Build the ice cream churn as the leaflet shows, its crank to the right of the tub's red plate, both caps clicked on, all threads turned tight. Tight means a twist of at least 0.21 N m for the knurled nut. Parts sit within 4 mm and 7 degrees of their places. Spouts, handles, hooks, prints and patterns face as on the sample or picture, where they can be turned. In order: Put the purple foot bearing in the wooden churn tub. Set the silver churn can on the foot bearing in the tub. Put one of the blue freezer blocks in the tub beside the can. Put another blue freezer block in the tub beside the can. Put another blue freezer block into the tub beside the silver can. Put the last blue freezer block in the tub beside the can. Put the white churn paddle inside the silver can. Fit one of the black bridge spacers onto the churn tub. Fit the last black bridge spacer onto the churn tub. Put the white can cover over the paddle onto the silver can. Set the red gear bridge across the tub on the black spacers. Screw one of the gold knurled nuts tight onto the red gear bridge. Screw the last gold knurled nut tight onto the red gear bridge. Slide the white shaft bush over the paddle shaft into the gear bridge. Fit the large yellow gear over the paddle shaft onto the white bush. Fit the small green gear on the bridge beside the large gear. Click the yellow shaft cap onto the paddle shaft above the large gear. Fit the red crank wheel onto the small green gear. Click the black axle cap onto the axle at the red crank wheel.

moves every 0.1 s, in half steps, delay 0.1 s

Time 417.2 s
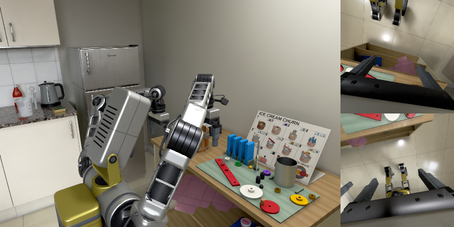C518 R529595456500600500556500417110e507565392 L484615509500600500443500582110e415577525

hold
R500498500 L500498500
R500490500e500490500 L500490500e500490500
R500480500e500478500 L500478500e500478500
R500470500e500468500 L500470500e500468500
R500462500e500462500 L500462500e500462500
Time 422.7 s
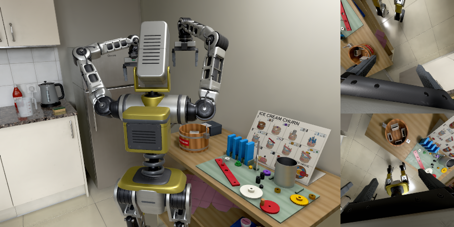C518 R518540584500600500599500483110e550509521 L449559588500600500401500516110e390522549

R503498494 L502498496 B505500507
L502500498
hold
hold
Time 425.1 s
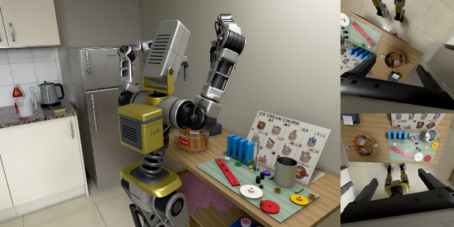C518 R565540544500600500571500429110e556509479 L511559588500600500429500571110e438521590

B500500418
B500500417
R500500498 B500500418
B500500420
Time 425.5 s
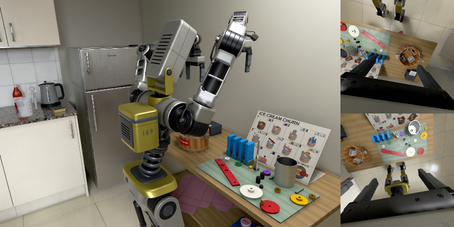C518 R575540520500600500550500414110e550509460 L535559576500600500449500586110e464521596

B500500422
B500500423
B500500426
B500500430
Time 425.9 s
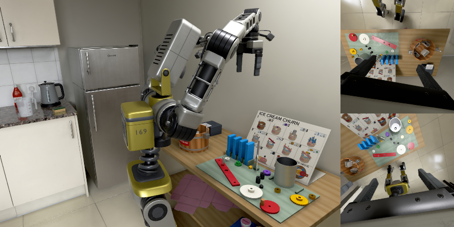C518 R579540496500600500528500404110e540509443 L553559560500600500472500596110e490521597

B500500434
R500500502 B500500437
B500500442
B500500447
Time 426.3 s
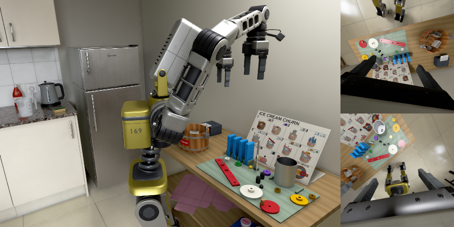C518 R577540475500600500508500400110e528509431 L565559544500600500492500600110e511521592

B500500453
B500500459
L500500502 B500500465
B500500470
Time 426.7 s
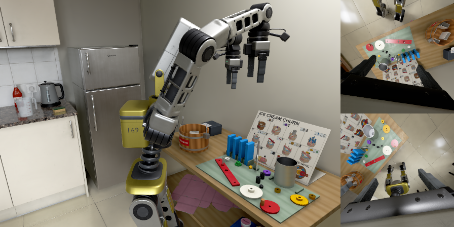C518 R574540462500600500494500400110e518509424 L571559531500600500506500600110e526521586

B500500477
R502500502 B500500484
L498500502 B500500491
hold
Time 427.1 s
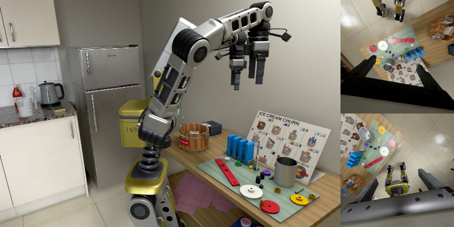C518 R572540456500600500488500401110e513509422 L574559525500600500512500599110e533522582

hold
hold
hold
L504506500500496500500
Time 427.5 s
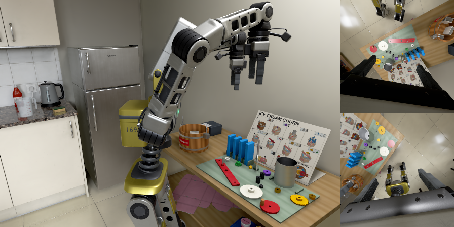C518 R572540456500600500487500401110e513509422 L574559525500600500512500599110e533522582

L506514501500490500500
L512526501500484500500
L520536502500476500500
L524546502500470500500
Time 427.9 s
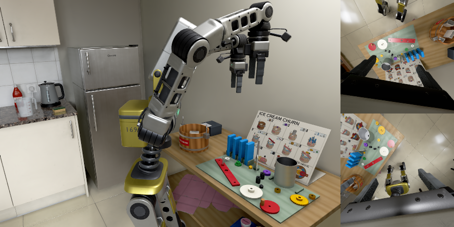C518 R572540456500600500487500401110e513509422 L576564525500600500503500600110e534522582

L526550500500466500500e522520504
L528552503500464500500
L528552503500464500500
L528552503500464500500
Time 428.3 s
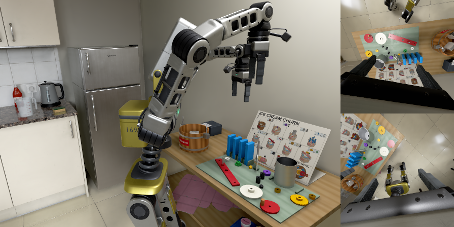C518 R572540456500600500487500401110e513509422 L582575526500600500476500597110e538526583

L528552503500464500500e526524502
L528552501500464500500
L528554503500464500460
L528552503500464498460
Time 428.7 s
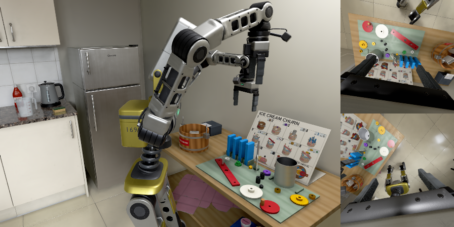C518 R572540456500600500487500401110e513509422 L588587526499600500450499587108e543530583

L528552503500464498460e524528502
L528552503500464500482
L528554503498464500500
L526552500500464500500e524528498
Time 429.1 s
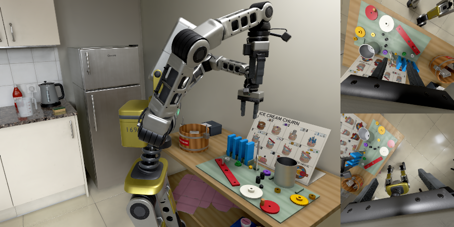C518 R572540456500600500487500401110e513509422 L595600526500600500426500567052e549536582

L526552500500464500500e526532496
L528552503500464498500
L528552503500466498500e521528494
L528552503500466500500e525536494
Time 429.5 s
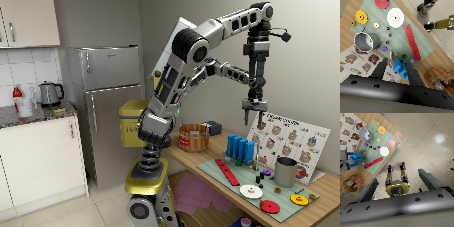C518 R572540456500600500487500401110e513509422 L600610527500600500412500547052e553541580

L528554503500464500500e523534492
L528552501500464500500e519524488
L526552500500464500500e519530490
L528552503500464498500e519538494
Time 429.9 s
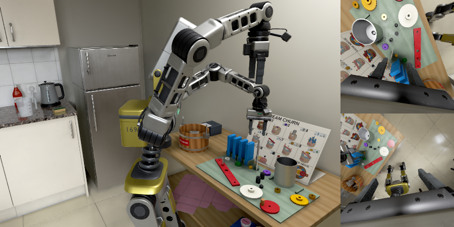C518 R572540456500600500487500401110e513509422 L606622527499600500402499521052e558548578

L528552503500464498500
L528552503500464500500
L526554502500464500500
L528552501500464500500
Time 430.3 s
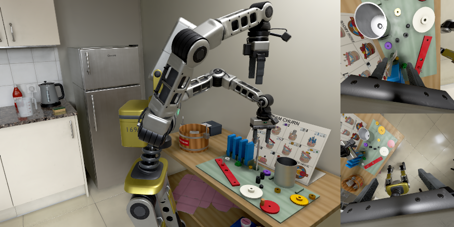C518 R572540455500600500487500401110e513509422 L612634528499600500400499492052e563555575

L528552501500466500500
L528556503500466498500e513546489
L526562502500466498500
L526570502500466500500
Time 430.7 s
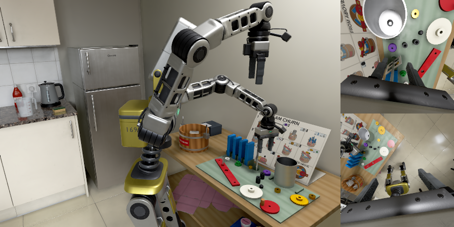C518 R572540455500600500487500401110e513509422 L618646528500600500406500466052e567564571

L524578500500468500500
L518578502500474498500
L514570501500482498500
L508550501500490498500
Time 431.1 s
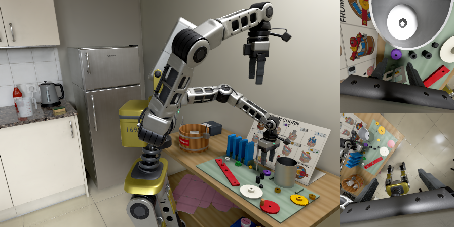C518 R572540455500600500487500401110e513509422 L623663528500600500416500446052e569575565

L504530500
L502512500
hold
hold
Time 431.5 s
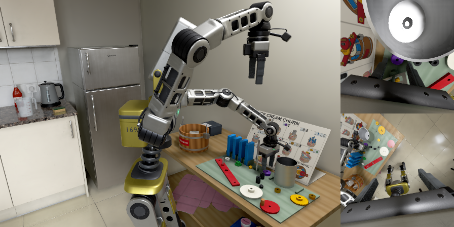C518 R572540456500600500487500401110e513509422 L624669528500600500417500444052e570581562

L500504500
L500510500
L500518502
L500524502
L498526500
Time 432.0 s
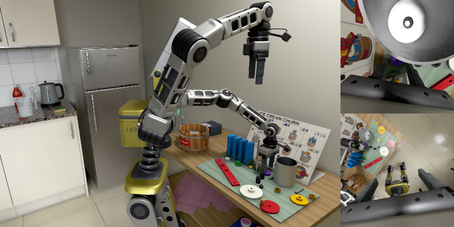C518 R572540456500600500487500401110e513509422 L624671528500600500418500443052e570582562

L498526500
L500520502
L500512500
hold
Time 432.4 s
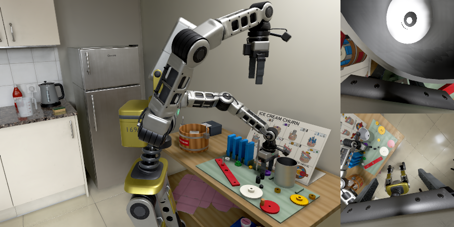C518 R572540456500600500487500401110e513509422 L624677529500600500417500444052e570586561

hold
L500500500498498500460
L500500500498498500460
L500502500500500500461
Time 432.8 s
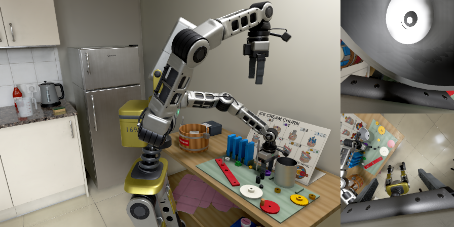C518 R572540455500600500487500401110e513509422 L624677528500600500418500443039e570586561

hold
hold
hold
L500490500
L500474502
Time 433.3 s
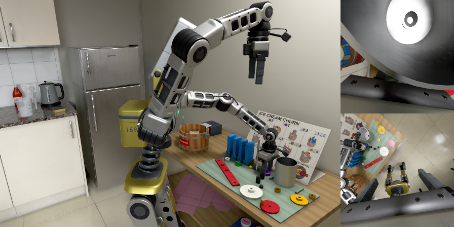C518 R572540456500600500487500401110e513509422 L624677528500600500418500443039e570586560

L500450504
L495428508
Re502500500 L495410514500502502500e493436532
L492400517
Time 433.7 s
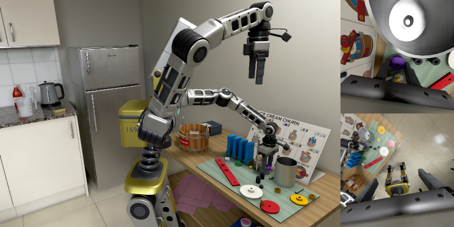C518 R572540455500600500487500401110e513509422 L623667529501600500418500443039e569579565

L490398519
L490398521500502500500
L489402527500504500500
L487410533500504502500
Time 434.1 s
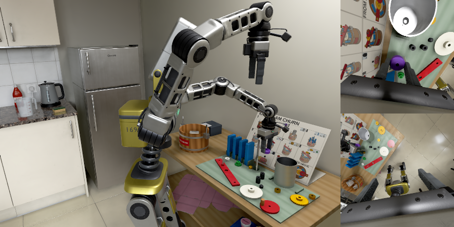C518 R572540456500600500487500401110e513509422 L622644534500600500417500444039e566565573

L480428544500504502500
L472450560500506500500
L463474577500508500500e454482564
L456492588502510502500e445502573
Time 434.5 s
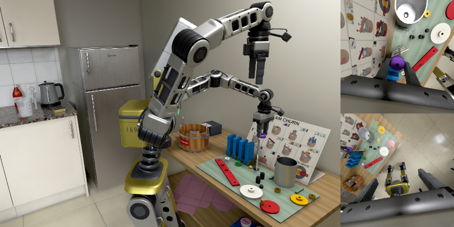C518 R572540455500600500487500401110e513509422 L617628544500600499415500448039e559557584

L451500592502510502500e441520577
L449500594500510500500
L446498591500510500500
L440500587500510502500
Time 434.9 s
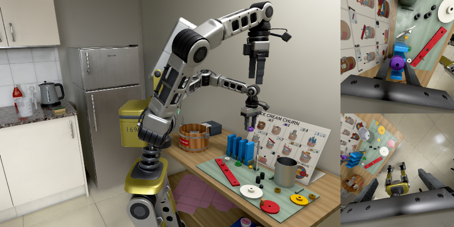C518 R572540456500600500487500401110e513509422 L607627564500600500411500454039e545559601

L438502583500510500500e418540559
L434502582502510500500
L428500580502510502500
L427498574500510502500
